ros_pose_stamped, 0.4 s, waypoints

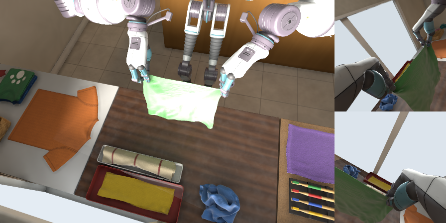R 682 -125 1168, 11 6 -99, 99 -1 10, 0, tips 20 50 153, 32 61 154, 6 61 155. L 678 167 1187, 22 -12 -97, -85 46 -25, 0, tips 14 -57 150, 30 -55 152, 7 -67 157. Base. Camera 1101 118 1812, -42 -17 -89, -26 96 -7
right_pose: {position: {x: 0.6823, y: -0.1250, z: 1.1680}, orientation: {x: 0.710, y: 0.702, z: 0.058, w: 0.017}}
right_gripper: {position: 0.0000}
right_thumb: {thumb_x: 0.0204, thumb_y: 0.0503, thumb_z: 0.1532}
right_index: {index_x: 0.0319, index_y: 0.0610, index_z: 0.1545}
right_middle: {middle_x: 0.0062, middle_y: 0.0613, middle_z: 0.1546}
left_pose: {position: {x: 0.6783, y: 0.1670, z: 1.1870}, orientation: {x: -0.506, y: 0.853, z: -0.107, w: 0.064}}
left_gripper: {position: 0.0000}
left_thumb: {thumb_x: 0.0143, thumb_y: -0.0570, thumb_z: 0.1503}
left_index: {index_x: 0.0298, index_y: -0.0546, index_z: 0.1521}
left_middle: {middle_x: 0.0070, middle_y: -0.0667, middle_z: 0.1575}
base: {forward: 0.0000, left: 0.0000, turn_left: 0.000}

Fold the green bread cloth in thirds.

right_pose: {position: {x: 0.6749, y: -0.1336, z: 1.1730}, orientation: {x: 0.706, y: 0.706, z: 0.033, w: 0.034}}
right_gripper: {position: 0.0002}
right_thumb: {thumb_x: 0.0250, thumb_y: 0.0804, thumb_z: 0.1397}
right_index: {index_x: 0.0285, index_y: 0.0411, index_z: 0.1444}
right_middle: {middle_x: 0.0068, middle_y: 0.0503, middle_z: 0.1488}
left_pose: {position: {x: 0.6712, y: 0.1645, z: 1.1735}, orientation: {x: -0.501, y: 0.857, z: -0.105, w: 0.061}}
left_gripper: {position: 0.0002}
left_thumb: {thumb_x: 0.0242, thumb_y: -0.0796, thumb_z: 0.1406}
left_index: {index_x: 0.0281, index_y: -0.0409, index_z: 0.1453}
left_middle: {middle_x: 0.0067, middle_y: -0.0511, middle_z: 0.1490}
